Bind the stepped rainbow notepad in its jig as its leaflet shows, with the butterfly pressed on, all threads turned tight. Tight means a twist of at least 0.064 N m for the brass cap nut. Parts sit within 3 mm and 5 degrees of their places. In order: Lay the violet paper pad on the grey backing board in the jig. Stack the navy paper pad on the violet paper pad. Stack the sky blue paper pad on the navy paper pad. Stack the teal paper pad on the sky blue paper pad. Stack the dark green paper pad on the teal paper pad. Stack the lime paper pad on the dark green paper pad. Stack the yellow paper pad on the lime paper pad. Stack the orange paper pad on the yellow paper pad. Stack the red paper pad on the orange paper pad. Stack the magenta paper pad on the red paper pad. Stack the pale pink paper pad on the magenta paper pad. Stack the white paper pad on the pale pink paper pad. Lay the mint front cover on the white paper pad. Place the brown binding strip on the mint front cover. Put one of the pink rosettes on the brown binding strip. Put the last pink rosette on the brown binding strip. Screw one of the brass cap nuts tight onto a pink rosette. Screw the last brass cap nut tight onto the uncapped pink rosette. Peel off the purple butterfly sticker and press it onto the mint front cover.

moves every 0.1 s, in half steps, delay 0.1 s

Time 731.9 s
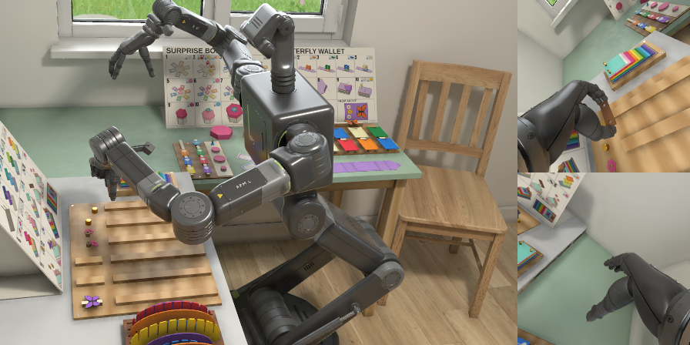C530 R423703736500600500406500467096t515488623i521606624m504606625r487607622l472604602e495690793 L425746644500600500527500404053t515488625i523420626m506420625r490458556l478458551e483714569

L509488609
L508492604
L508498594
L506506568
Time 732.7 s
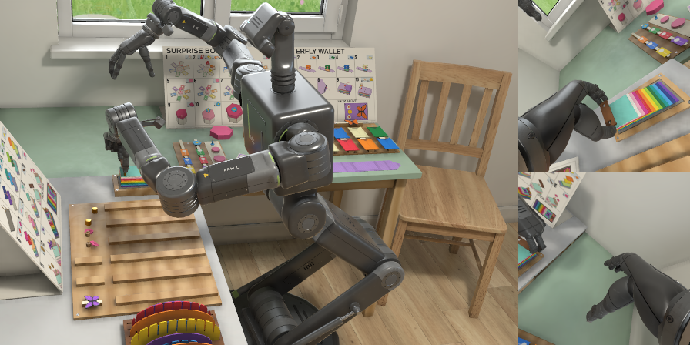C530 R423703736500600500406500467096t515488623i521606624m504606625r487607622l472604602e495690793 L427747675500600501526501404053t515488625i523420626m506420625r490458556l478458551e475714588

hold
hold
hold
L501500498499502504500
L501502498498504506500
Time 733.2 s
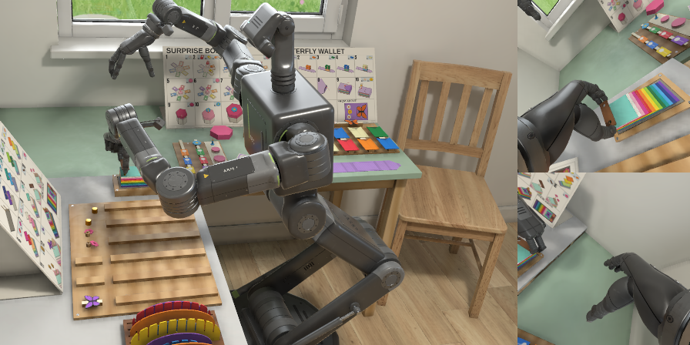C530 R423703736500600500406500467096t515488623i521606624m504606625r487607622l472604602e495690793 L427747675499600501526501403053t515488625i523420626m506420625r490458556l478458551e475714588

L501508498
L503512499
hold
hold
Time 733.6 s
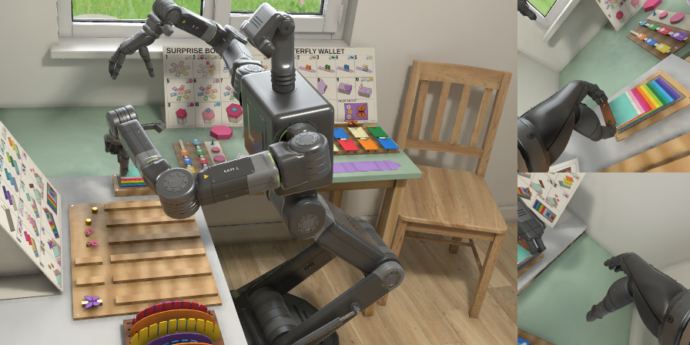C530 R423703736500600500406500467096t515488623i521606624m504606625r487607622l472604602e495690793 L427749675498600500524501403053t515488625i523420626m506420625r490458556l478458551e475715588

L503498499
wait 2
L503500499499500502500
L503502499t500490499i500505499m500506499r500499500
Lt500497500i500502500m500502500
Lt500501500i500499500m500499500r500501500
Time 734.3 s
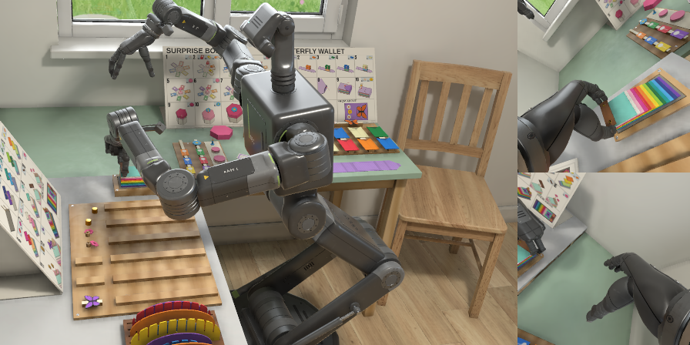C530 R423703736500600500406500467096t515488623i521606624m504606625r487607622l472604602e495690793 L427750675497600500524501403054t515489625i524420625m506420625r490458556l478458551e475715588

Lt500501500i500498500m500498500r500501500
Lt500501500i500498500m500498500
Lt500502500i500497500m500498500
Lt500504500i500496500m500496500
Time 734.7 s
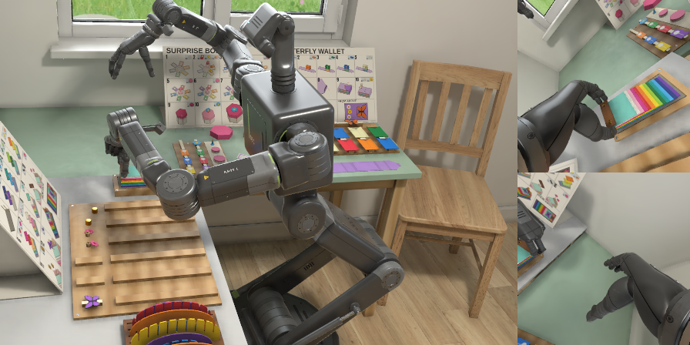C530 R423703736500600500406500467096t515488623i521606624m504606625r487607622l472604602e495690793 L427750675497600500524501403058t515491625i524418626m506418626r490459556l478458551e475715588

Lt500503500m500496500r500500502l500501501
Lt500501500r500500504l500502504
Lr500501503l501503504
Lr500501506l501501505
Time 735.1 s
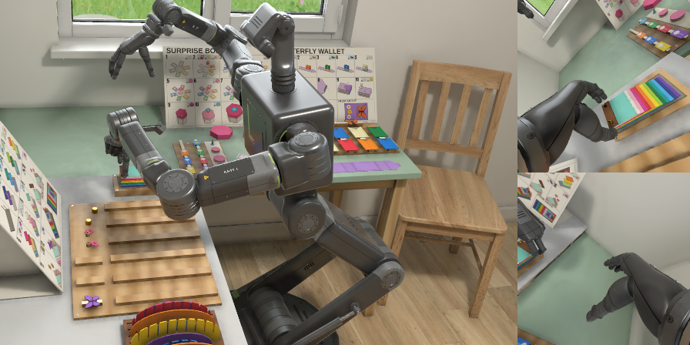C530 R423703736500600500406500467096t515488623i521606624m504606625r487607622l472604602e495690793 L427750675497600500524501403064t515493625i524414626m506414626r490459559l478460553e475715588

hold
Lr500500504l500500503
Lr500500502
Lr500500502l500500502
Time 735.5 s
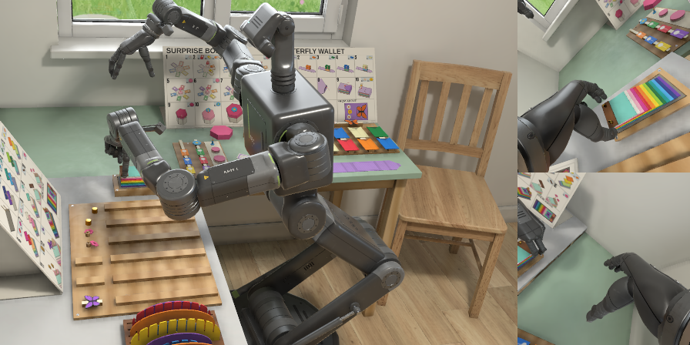C530 R423703736500600500406500467096t515488623i521606624m504606625r487607622l472604602e495690793 L427750675497600500524501403064t515493625i524414626m507414626r490460565l478461559e475715588

hold
L503488499l501500501
L501470496500498500500
L498460487500490500500
L496466469500478500500
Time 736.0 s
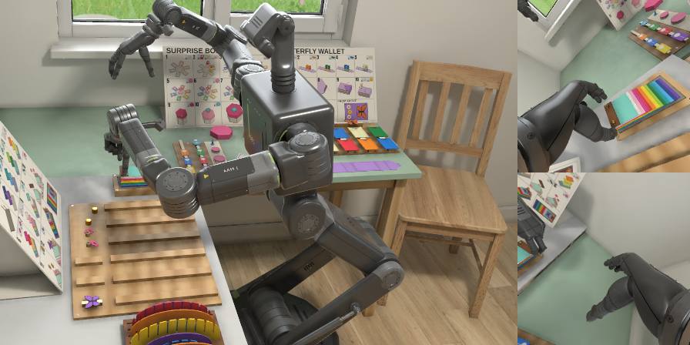C530 R423703736500600500406500467096t515488623i521606624m504606625r487607622l472604602e495690793 L426745673497600500529500404064t515493625i524414626m507414626r490460566l479461559e475713587

L494478456502468501500e508484458
L494486451503462499500
L492490451501462498500
L493492453500464500500
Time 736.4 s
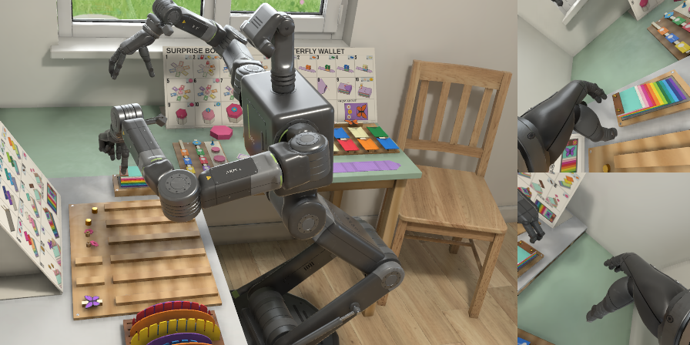C530 R423703735500600500406500467096t515488623i521606624m504606625r487607622l472604602e495690793 L425742664498600500551501414064t515493625i524414626m506414626r490460566l479461559e477711578

L495494460500470500500
L498496470500476500500
L498496482500486500500
hold
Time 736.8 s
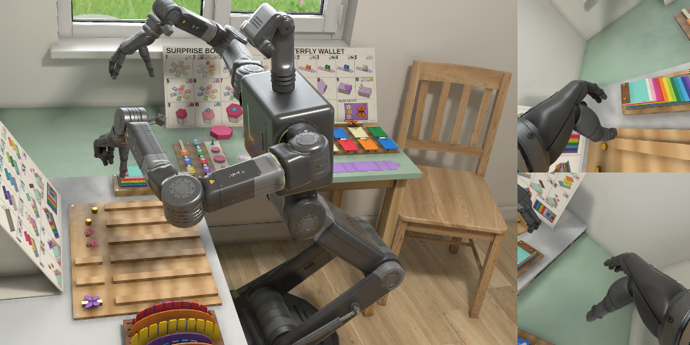C530 R423703735500600500406500467096t515488623i521606624m504606625r487607622l472604602e495690793 L423742658498600500565501424064t515493625i524414626m506414626r490460566l479461559e479710573

hold
L503498499
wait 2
Lt500502500i499497500m499505498
Lt500508501i497490501m498519490
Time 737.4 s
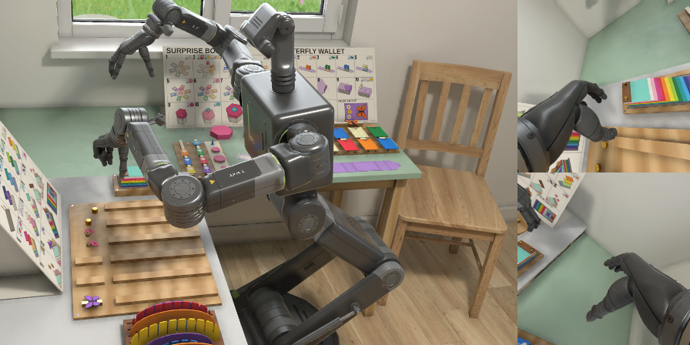C530 R423703736500600500406500467096t515488623i521606624m504606625r487607622l472604602e495690793 L423742657498600500565501424064t515494625i523412626m506417624r490460566l479461559e479710573

Lt500514500i494484500m499538470
Lt500516498i494485498m501536456
Lt500511498i494491498m502521461
Lt500506498
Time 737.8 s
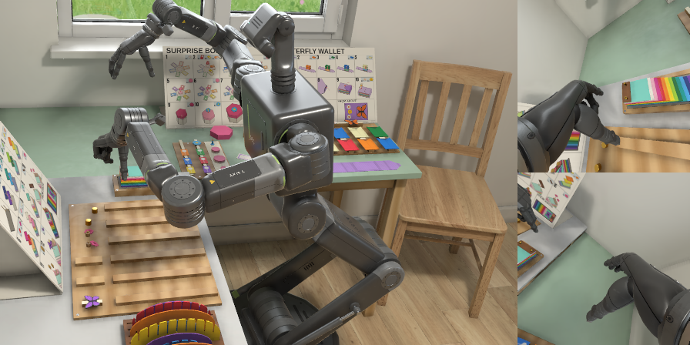C530 R423703736500600500406500467096t515488623i521606624m504606625r487607622l472604602e495690793 L423742657498600500565501424069t515510624i517396624m506456582r490460566l479461559e479710573

Lm500501492
hold
L503498499500498500500t500494502i500502501
L502498494500496500500t500489502i500508501
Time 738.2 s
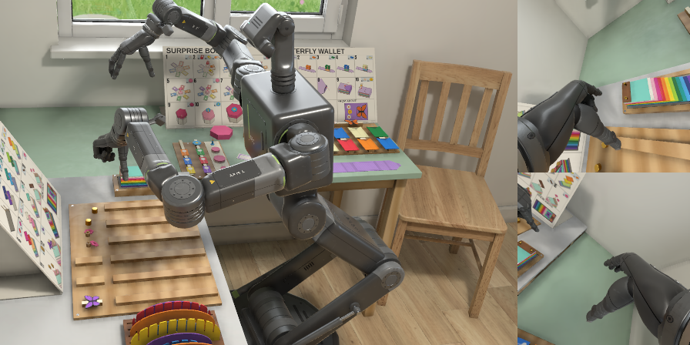C530 R423703736500600500406500467096t515488623i521606624m504606625r487607622l472604602e495690793 L423742657498600500566501424069t515511623i515397625m506457574r490460566l479461559e479710573

L501500485500492500500t500486501i500512501
L498502476500484500500i500512497
L496504469500478500500t500493496i500510491
L496504463500476500500t500492491i500511484
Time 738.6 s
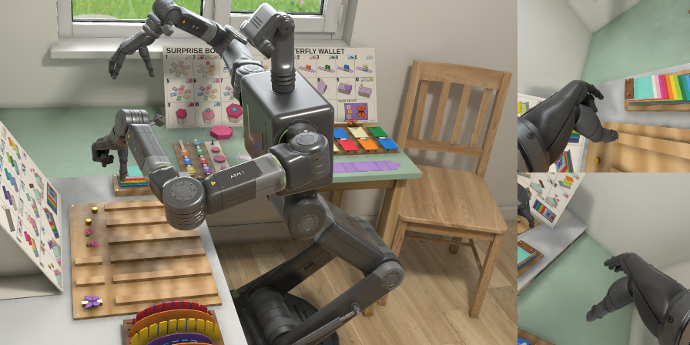C530 R423703736500600500406500467096t515488623i521606624m504606625r487607622l472604602e495690793 L422743652498600499575501433045t515495623i515415620m506457574r490460566l479461559e481711571

L496506458500472500500t501488483i501511485
L494506456500470500500i502510491
L494508458500472500500t501490490i502509497
L492510455500472500500t500491496i500504499
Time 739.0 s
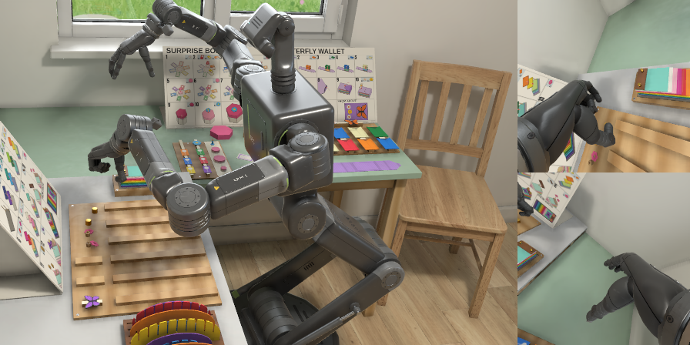C530 R423703735500600500406500467096t515488623i521606624m504606625r487607622l472604602e495690793 L421744643498600499587501450025t517482607i517428608m506457574r490460566l479461559e484712566

L492512455500470500500t500496499i500503500
L493512453500470500500t500497500
L494512456500470500500
L494512456500472500500t500502500e512502485
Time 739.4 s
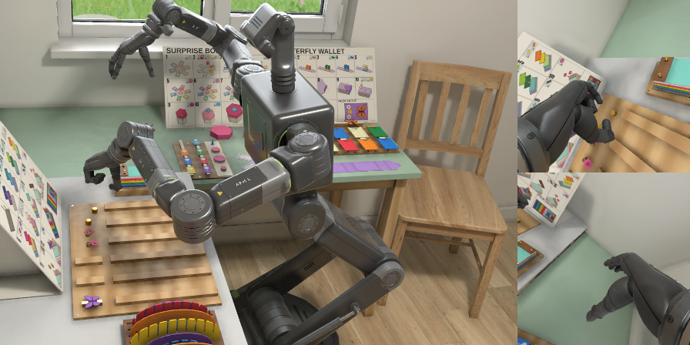C530 R423703736500600500406500467096t515488623i521606624m504606625r487607622l472604602e495690793 L419747635499600499595501468020t517478607i517429608m506457574r490460566l479461559e487714563

L494512456500472500500t500499499i500503499m500500499r500500499l500500499e511500487
L492512455500470500500t500499500i500500499m500499500r500500501l500501500e510504489
L493514453500470500500t500498499i500502499m500500499r500500499e510508491
L492514455500472500500t501499500i500499500m500500501r500500501l500500501e510508491
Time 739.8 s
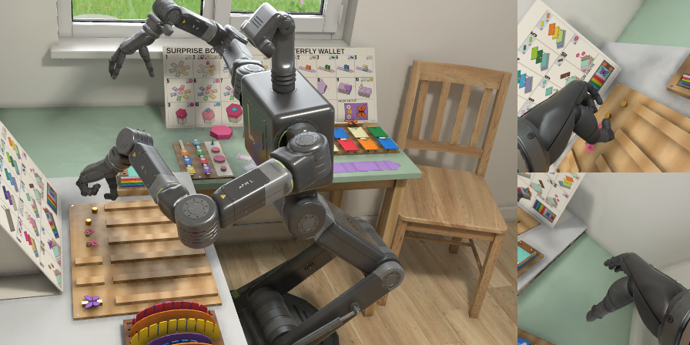C530 R423703736500600500406500467096t515488623i521606624m504606625r487607622l472604602e495690793 L417750626499600499599501489019t516477606i517430607m506456574r490460566l479461559e489715560

L493512453500472500500i500499501e509506493
L492512455500470500500t500500501e507506492
L494514458500470500500
L495522465500474500500
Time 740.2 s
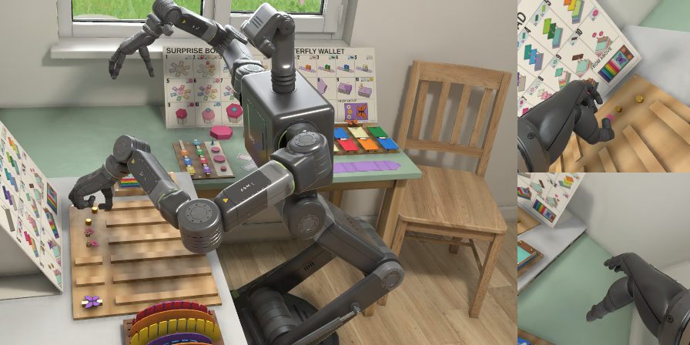C530 R423703736500600500406500467096t515488623i521606624m504606625r487607622l472604602e495690793 L415754615500600500599500512019t517477607i517430608m506457575r490460566l479461560e491716558

L497526473500478500500
L501528485500484500500
L502524494500490500500
L503514499
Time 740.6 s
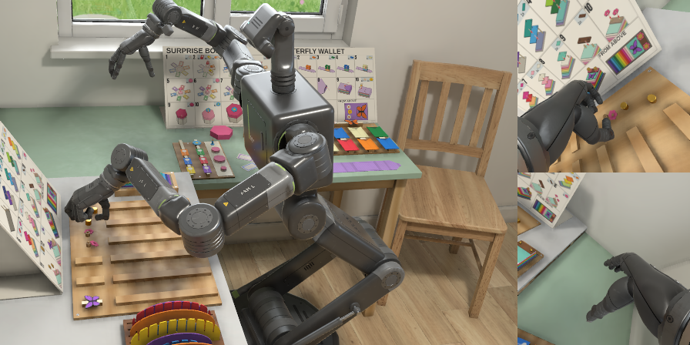C530 R423703736500600500406500467096t515488623i521606624m504606625r487607622l472604602e495690793 L415759613500600500598500522019t517477607i517430608m506457575r490460566l479461560e492720559

L503504499500498500500
hold
hold
L502506501
L502516501
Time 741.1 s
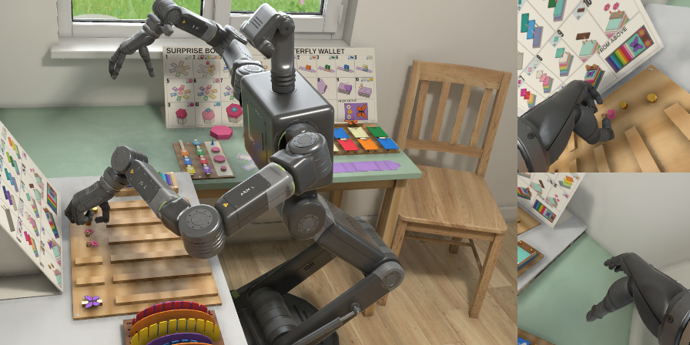C530 R423703736500600500406500467096t515488623i521606624m504606625r487607622l472604602e495690793 L415760613500600500597500523019t517477607i517430608m506457575r490460566l479461560e492720559

L503520499
L503516499
L503508499
hold
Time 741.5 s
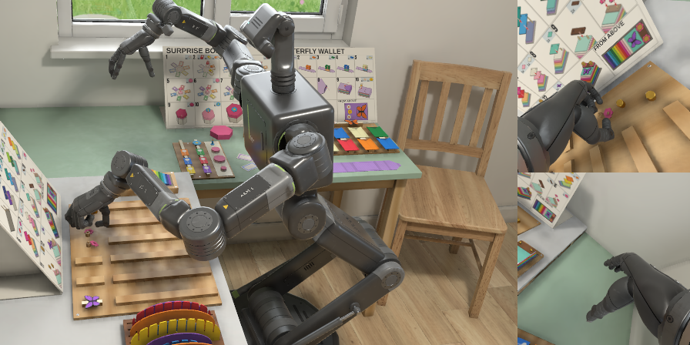C530 R423703736500600500406500467096t515488623i521606624m504606625r487607622l472604602e495690793 L415765613500600500597500523019t517477607i517430608m506457575r490460566l479461560e492722559

hold
L503498499
L503502499
L503506499
L500506500
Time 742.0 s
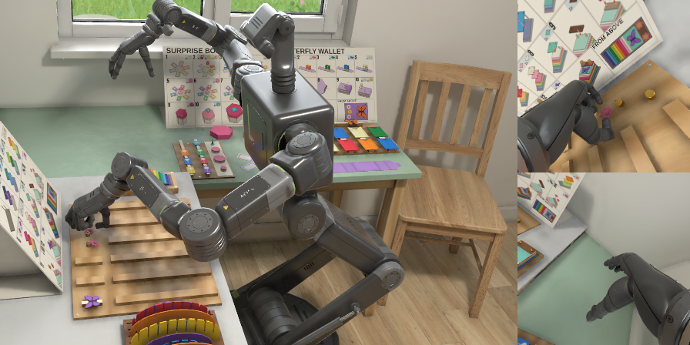C530 R423703736500600500406500467096t515488623i521606624m504606625r487607622l472604602e495690793 L415765613500600500597500523019t517477607i517430608m506457575r490460566l479461560e493723559

L500506500
L502506501
L503506499
L503504499
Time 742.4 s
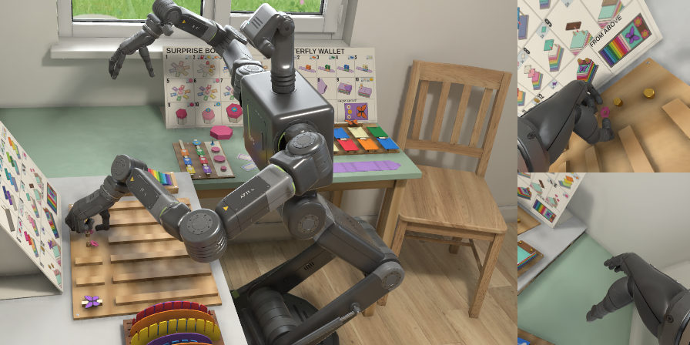C530 R423703736500600500406500467096t515488623i521606624m504606625r487607622l472604602e495690793 L415767613500600500597500523019t517477607i517430608m506457575r490460566l479461560e493723560

hold
hold
hold
hold
L503500499
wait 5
L502500501
hold
hold
hold
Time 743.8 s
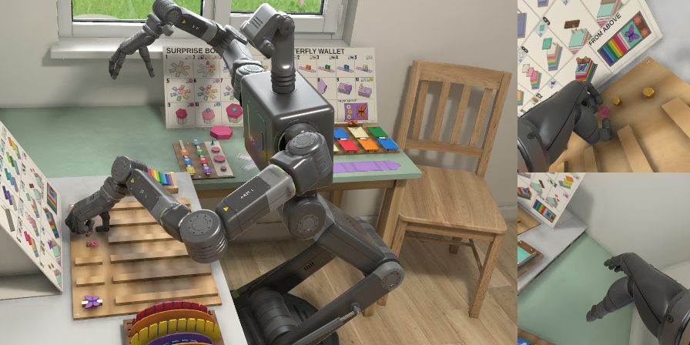C530 R423703736500600500406500467096t515488623i521606624m504606625r487607622l472604602e495690793 L415768613500600500597500523019t517477607i517430607m506457575r490460566l479461560e493724560

Li499500500
L503502499t500495499i500505500
hold
L503500499t501495500
Li501504500
Li500504501
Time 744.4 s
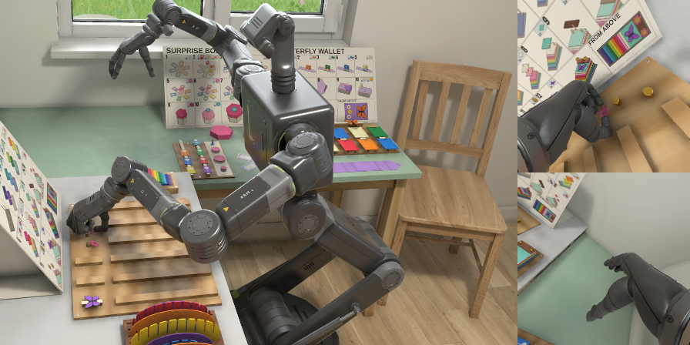C530 R423703736500600500406500467096t515488623i521606624m504606625r487607622l472604602e495690793 L415768613500600500597500523011t517472606i517434607m506457574r490460566l479461560e493724560

Lt500499500i500504501
Lt500498500i500504501
Lt500497500i500505500
Lt500496500
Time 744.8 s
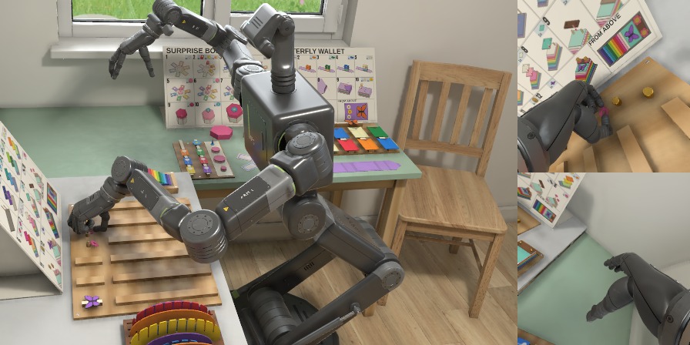C530 R423703736500600500406500467096t515488623i521606624m504606625r487607622l472604602e495690793 L415768613500600500597500523008t517470607i518438608m506457574r490460566l479461560e493724560

L503502499t500499499i500502499m500500499r500500499l500500499
L503502499t501497498i501504498m500500497r500500497l500500497
Ll501500497
L503500499t501495498i501505498m500500497r500500497
Lt500496498m500500497r500500497l501499497
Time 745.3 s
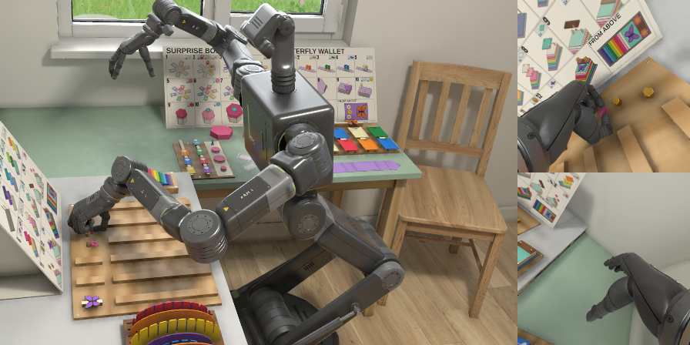C530 R423703736500600500406500467096t515488623i521606624m504606625r487607622l472604602e495690793 L415768613500600500597500523008t518470607i518438608m506457571r490460563l479461557e493724560

hold
Lm500500497r500500497
Lm500500497r500500497l500500498
L503496499
L503488499m500500497r500499498l500499498
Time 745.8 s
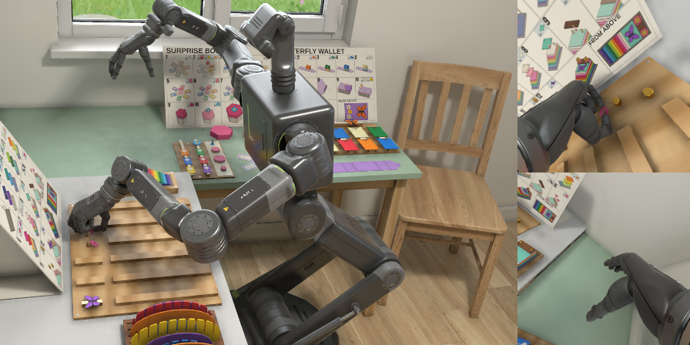C530 R423703736500600500406500467096t515488623i521606624m504606625r487607622l472604602e495690793 L415768613500600500597500523008t518470607i518438608m506456567r490460559l479460553e493724560

L502476501
L501468504
L504466514m500499499r499499499
L509470535500504500500
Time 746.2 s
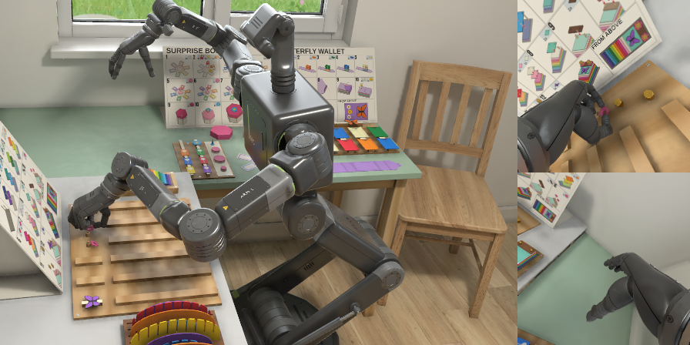C530 R423703736500600500406500467096t515488623i521606624m504606625r487607622l472604602e495690793 L415763614500600500597500523008t518470607i518438608m506456565r490459558l479459552e492722560

L513472560500506500500
L515470584500506500500
L517468597500506500500e459488556
L518466601500506500500e457484561
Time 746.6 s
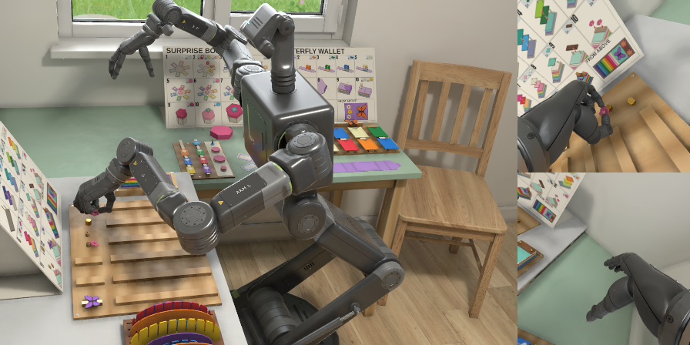C530 R423703736500600500406500467096t515488623i521606624m504606625r487607622l472604602e495690793 L417757628500600500598500519008t518470607i518438608m506456564r490458558l479459552e485720569

L519466602500508500500e459484568
L519466602500508500500e464486574
L519468602500508500500e467486577
L519474602502506501500e467472577
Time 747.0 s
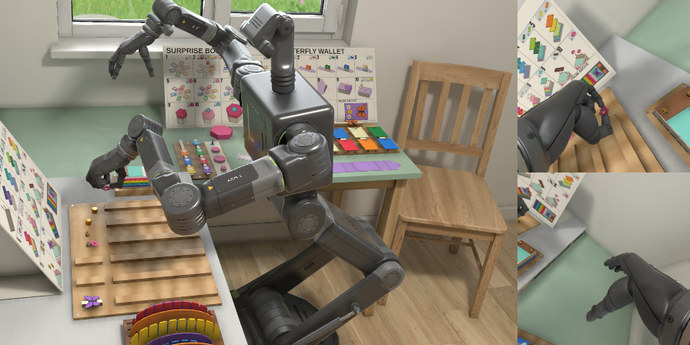C530 R423703736500600500406500467096t515488623i521606624m504606625r487607622l472604602e495690793 L421751650500600500599500514008t518470607i518438608m506456564r490458558l479459552e477717584

L519480602502506501500e465448575
L518488600e470430574
L517496591500504500500e478442575
L513504566e488472559
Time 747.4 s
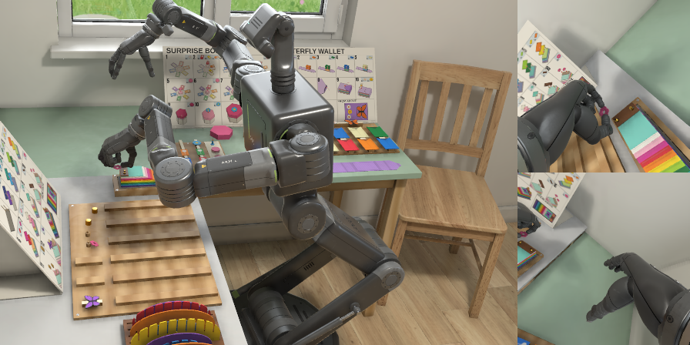C530 R423703736500600500406500467096t515488623i521606624m504606625r487607622l472604602e495690793 L425748674500600500599500510008t518470607i518438608m506455564r490458558l479459552e471705599

L508512537
L504510514
L502504501
L503500499
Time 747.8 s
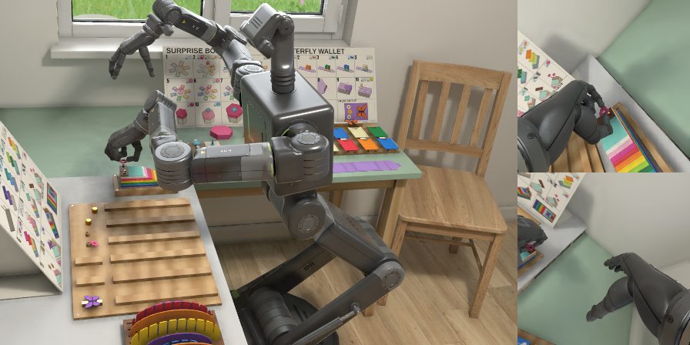C530 R423703735500600500406500467096t515488623i521606624m504606625r487607622l472604602e495691793 L425750679500600500600500510008t518470607i518438608m506455564r490458558l479459552e471706603

hold
hold
hold
L503498499500504500500
L503498499500510500500
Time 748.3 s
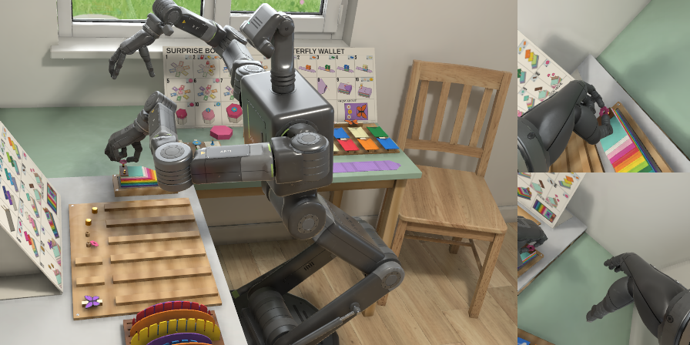C530 R423703736500600500406500467096t515488623i521606624m504606625r487607622l472604602e495690793 L426750679500600500600500509008t518470607i518438608m506455564r490458558l479459552e471706603

L503498499500516500500
L503498499500520500500
L500498500500524500500
L500498500502524501500
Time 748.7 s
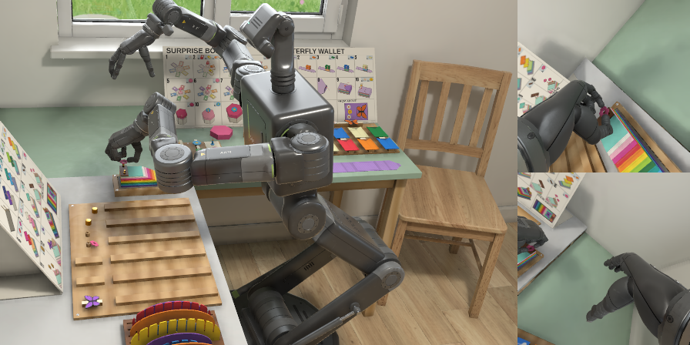C530 R423703736500600500406500467096t515488623i521606624m504606625r487607622l472604602e495690793 L426750679500600500600500497008t518470607i518438608m506456564r490458558l479459552e471706600

L502498501502518501500
L503498499500510500500
L503498499500506500500
L503500499
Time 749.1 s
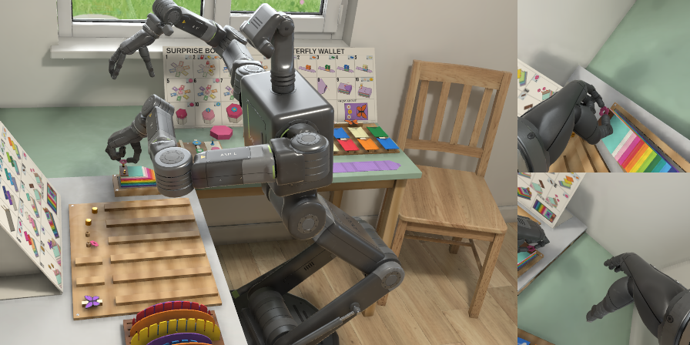C530 R423703736500600500406500467096t515488623i521606624m504606625r487607622l472604602e495690793 L425750679500600500599500485008t518470607i518438608m506455564r490458558l479459552e471706598

L503502499
L503502499
L503506499
L503510499
